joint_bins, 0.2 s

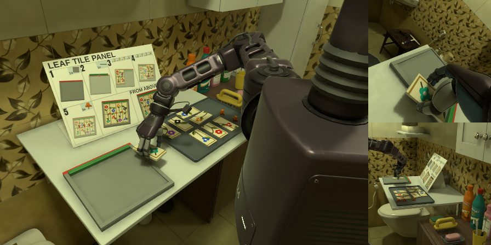R joints 84 98 -112 110 119 -43 -69, 320 -356 65, -1 0 -100, 51 86 -1, 45, tips 13 11 105, 20 69 105, 6 69 105, -8 35 47, -18 35 43. Torso joints 770. Base. Camera 209 248 577, 2 -83 -55, -100 -6 5

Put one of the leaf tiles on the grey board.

122 102 134 143 82 153 204 96 127 128 128 128 128 128 128 128 128 127 129 127 128 128 128 128 128 128 128
